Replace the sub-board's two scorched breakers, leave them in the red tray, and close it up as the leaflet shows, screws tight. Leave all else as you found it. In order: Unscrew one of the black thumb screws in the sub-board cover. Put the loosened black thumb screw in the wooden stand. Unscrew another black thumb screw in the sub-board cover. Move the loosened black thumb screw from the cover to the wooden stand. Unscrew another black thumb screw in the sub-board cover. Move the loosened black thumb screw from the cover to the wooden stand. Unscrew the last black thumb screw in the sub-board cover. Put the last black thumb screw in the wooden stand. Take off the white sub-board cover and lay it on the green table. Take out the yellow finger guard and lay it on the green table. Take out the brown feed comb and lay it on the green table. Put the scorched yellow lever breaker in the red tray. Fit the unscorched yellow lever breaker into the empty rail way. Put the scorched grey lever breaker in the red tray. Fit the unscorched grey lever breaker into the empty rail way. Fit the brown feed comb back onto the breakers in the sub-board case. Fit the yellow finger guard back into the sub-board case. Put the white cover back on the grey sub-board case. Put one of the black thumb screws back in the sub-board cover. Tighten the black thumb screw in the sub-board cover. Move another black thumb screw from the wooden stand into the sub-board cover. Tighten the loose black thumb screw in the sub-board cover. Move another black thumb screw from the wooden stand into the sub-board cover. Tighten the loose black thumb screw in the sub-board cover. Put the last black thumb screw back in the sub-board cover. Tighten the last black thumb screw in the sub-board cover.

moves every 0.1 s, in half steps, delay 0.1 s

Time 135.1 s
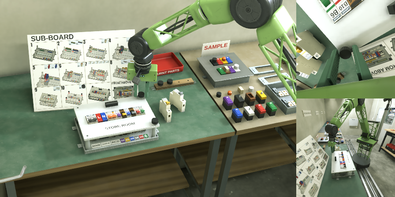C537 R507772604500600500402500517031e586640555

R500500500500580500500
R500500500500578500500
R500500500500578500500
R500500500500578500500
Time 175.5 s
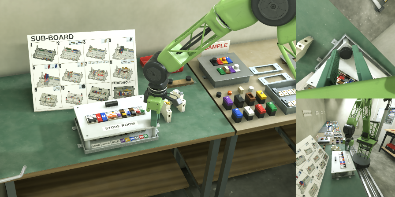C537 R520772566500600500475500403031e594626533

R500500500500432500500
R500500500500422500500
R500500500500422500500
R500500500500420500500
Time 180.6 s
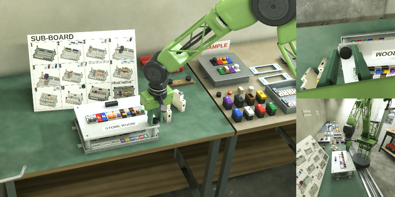C537 R520772566500600500406500467031e594626533

R500500500500578500500
R500500500500578500500
R500500500500578500500
R500500500500578500500
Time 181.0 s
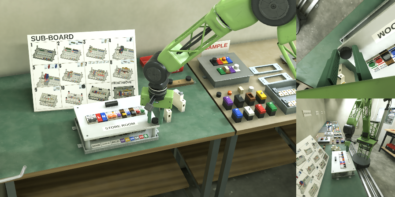C537 R520772566500600500404500527031e594626533

R500500500500580500500
R500500500500580500500
R500500500500578500500
R500500500500578500500
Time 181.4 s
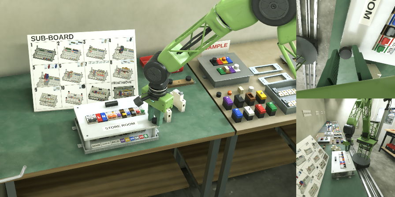C537 R520772566500600500436500577031e594626533

R500500500500580500500
R500500500500580500500
R500500500500578500500
R500500500500578500500
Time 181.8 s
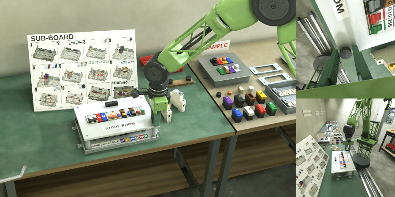C537 R520772566500600500485500599031e594626533

R500500500500578500500
R500500500500578500500
R500500500500580500500
R500500500500580500500
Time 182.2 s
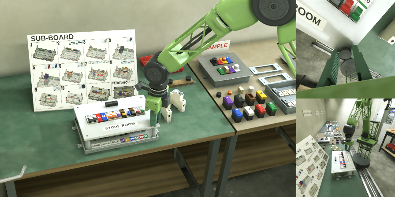C537 R520772566500600500550500586031e594626533

R500500500500578500500
R500500500500578500500
R500500500500578500500
R500500500500580500500
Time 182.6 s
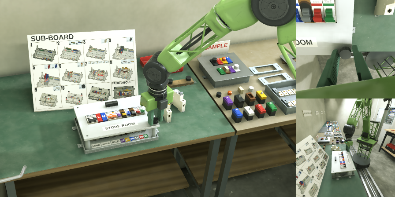C537 R520772566500600500587500549031e594626533

R500500500500580500500
R500500500500578500500
R500500500500578500500
R500500500500578500500
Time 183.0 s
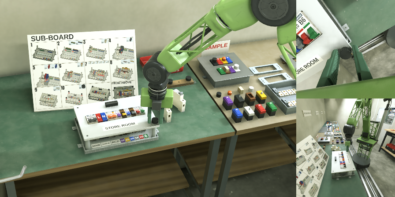C537 R520772566500600500598500482031e593626533

R500500500500580500500
R500500500500580500500
R500500500500578500500
R500500500500578500500
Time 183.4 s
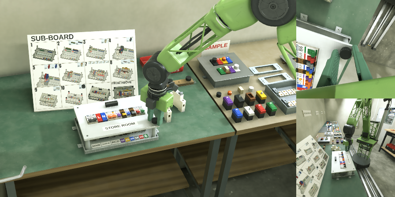C537 R520772566501600500576499435031e593626533

R500500500500578500500
R500500500500580500500
R500500500500580500500
R500500500502578500500
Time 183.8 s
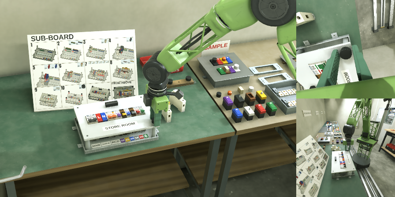C537 R520772566500600499517499401031e594626533

R500500500502572500500
R500500500500546500500
R500500500
hold
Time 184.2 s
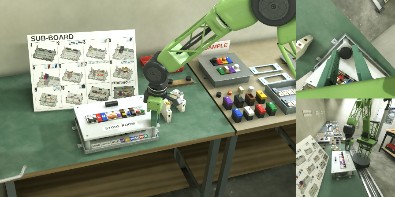C537 R520772566500600500474500403031e594626533

hold
R500500500500466500479
R500500500500432500500
R500500500500422500500
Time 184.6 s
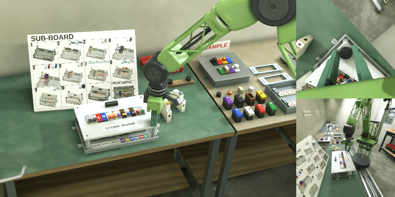C537 R520772566500600500492500400024e594626533

R500500500500420500500
R500500500500420500500
R500500500500422500500
R500500500500422500500
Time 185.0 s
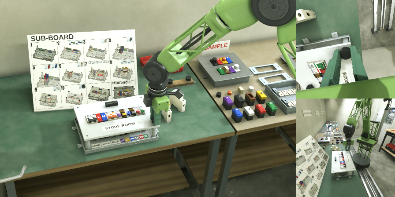C537 R520772566500600500551500414022e594626533

R500500500500420500500
R500500500500420500500
R500500500500422500500
R500500500500422500500
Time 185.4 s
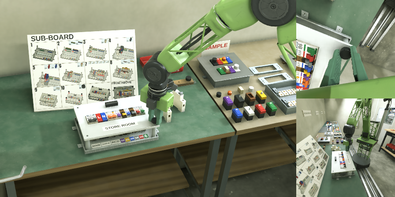C537 R520772566500600500591500459022e594626533

R500500500500420500500
R500500500500420500500
R500500500500422500500
R500500500500422500500
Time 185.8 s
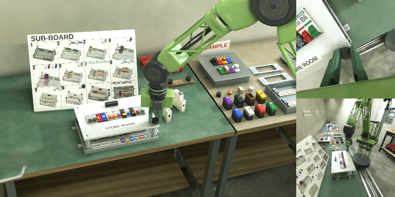C537 R520772566500600500598500518022e594626533

R500500500500420500500
R500500500500420500500
R500500500500422500500
R500500500500422500500
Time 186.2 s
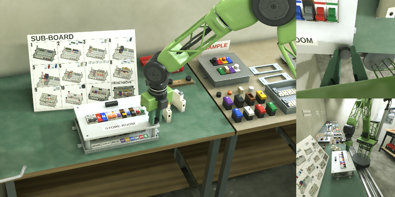C537 R520772566500600500570500571022e594626533

R500500500500420500500
R500500500500420500500
R500500500500422500500
R500500500502422500500
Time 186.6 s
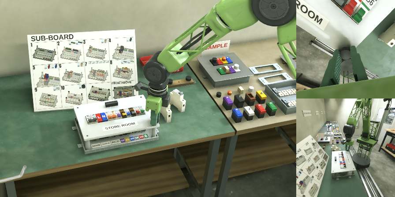C537 R520772566500600500524500597022e594626533

R500500500502420500500
R500500500500420500500
R500500500500422500500
R500500500502422500500
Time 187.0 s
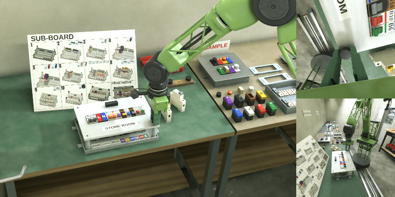C537 R520772566500600500457500590022e594626533

R500500500502420500500
R500500500500420500500
R500500500500422500500
R500500500502422500500
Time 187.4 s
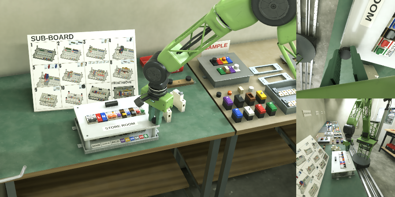C537 R520772566500600499413500550022e594626533

R500500500500420500500
R500500500500420500500
R500500500500422500500
R500500500500422500500
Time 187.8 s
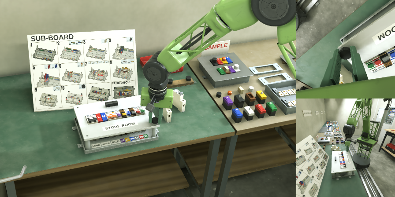C537 R520772566500600500400500491022e594626533

R500500500500420500500
R500500500500420500500
R500500500500422500500
R500500500500428500510
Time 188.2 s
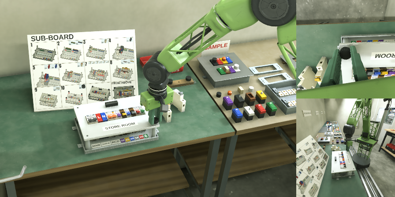C537 R520772566500600500419500442022e594626533

R500500500500454500508
hold
hold
hold
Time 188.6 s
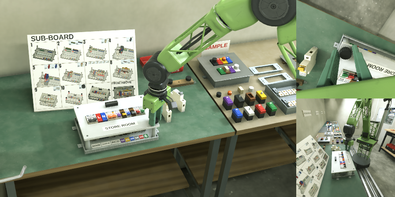C537 R520772566500600500444500417030e594626533

hold
R500500500500534500500
R500500500500568500500
R500500500500578500500
R500500500500578500500
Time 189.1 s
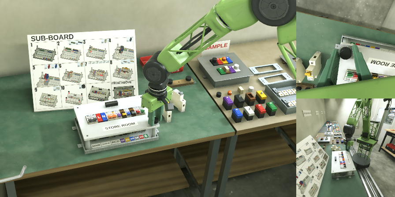C537 R520772566500600500420500440030e594626533

R500500500500578500500
R500500500500580500500
R500500500500580500500
R500500500500578500500
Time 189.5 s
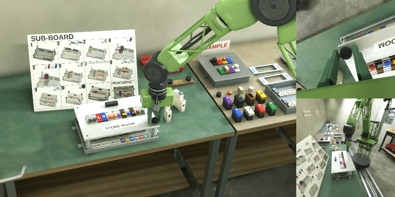C537 R520772566500600500400500497030e594626533

R500500500500578500500
R500500500500578500500
R500500500500578500500
R500500500500580500500
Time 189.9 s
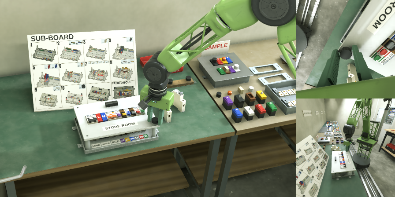C537 R520772566500600500416500554030e594626533

R500500500500580500500
R500500500500578500500
R500500500500578500500
R500500500500580500500
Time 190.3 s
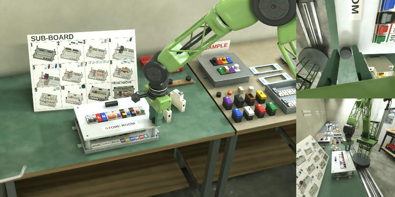C537 R520772566500600500455500589030e594626533

R500500500500580500500
R500500500500578500500
R500500500500578500500
R500500500500578500500
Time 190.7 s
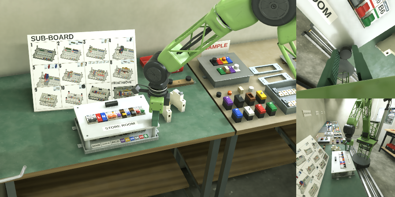C537 R520772566500600500522500598030e594626533

R500500500500578500500
R500500500500580500500
R500500500500580500500
R500500500500578500500
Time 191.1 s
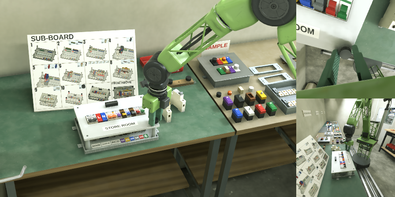C537 R520772566500600500569500573030e594626533

R500500500500578500500
R500500500500578500500
R500500500500580500500
R500500500500580500500
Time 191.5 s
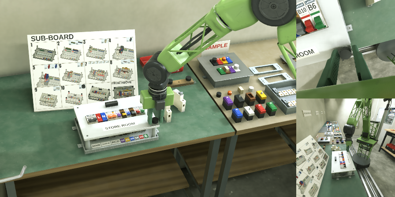C537 R520772566500600500599500513030e594626533

R500500500500578500500
R500500500500578500500
R500500500500578500500
R500500500500580500500
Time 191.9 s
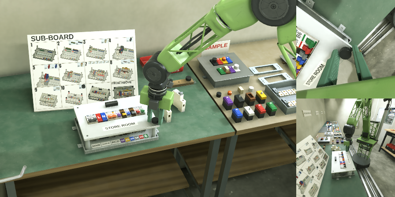C537 R520772566500600500589500454030e594626533

R500500500500580500500
R500500500500578500500
R500500500500578500500
R500500500500578500500
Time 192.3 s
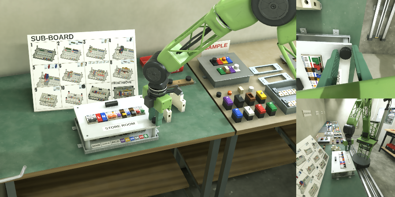C537 R520772566500600500547500412030e594626533

R500500500500580500500
R500500500500580500500
R500500500500572500500
R500500500500544500500
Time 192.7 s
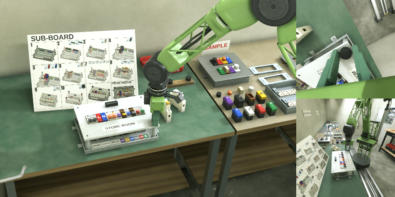C537 R520772566500600499488499401030e594626533

R500500500500516500500
hold
hold
R500500500500464500480
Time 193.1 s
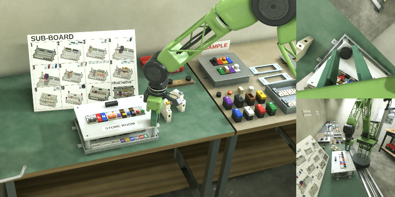C537 R520772566500600499475499403030e594626533

R500500500500430500500
R500500500500420500500
R500500500500420500500
R500500500500420500500
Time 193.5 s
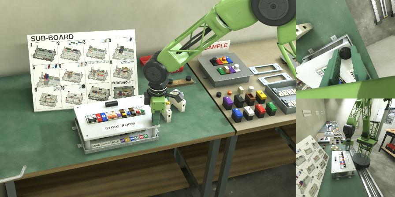C537 R520772566500600499524499403023e594626533

R500500500500420500500
R500500500500420500500
R500498500500420500500
R500498500500420500500
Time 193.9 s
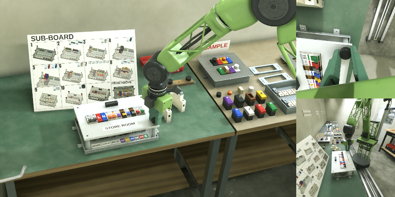C537 R520772566500600500576500435023e594626533

R500498500500420500500
R500498500500420500500
R500496500500420500500
R500496500500420500500
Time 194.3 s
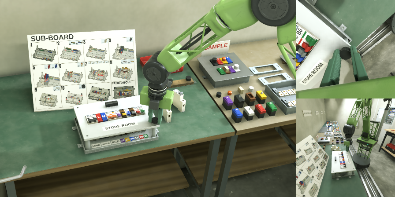C537 R520772566500600500599500483023e594626533

R500496500500420500500
R500496500500420500500
R500494500500420500500
R500494500500420500500
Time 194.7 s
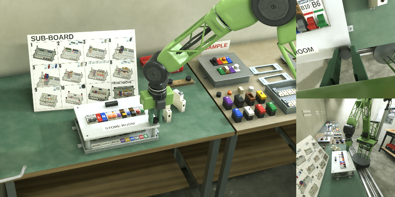C537 R520772566500600500587500550023e594626533

R500494500500438500500
R500494500500472500500
hold
hold
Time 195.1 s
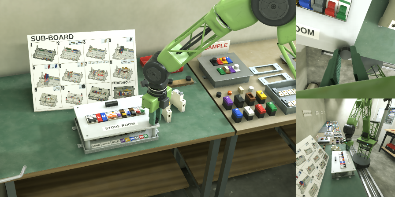C537 R520772566500600500564500577023e594626533

R500494500500466500500
R500494500500432500500
R500496500500422500500
R500502500500420500500
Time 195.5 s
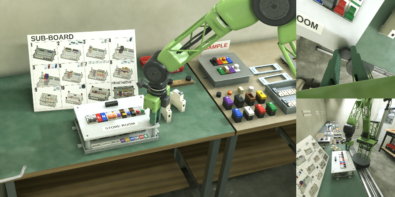C537 R520771566500600500542500591023e594625533

R502502500500420500500
R502500500500420500500
R500500500500420500500
R498500500500430500500
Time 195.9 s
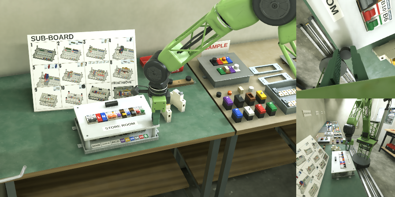C537 R520771566500600500474500597023e594625533

R500500500500462500500
hold
hold
R500480500500502500500
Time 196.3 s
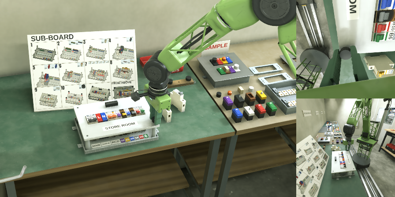C537 R520771566500600500452500588023e594625533

R501460504500506500500
R509442525500516500500
R517440551500526500500
R526462576500528500500
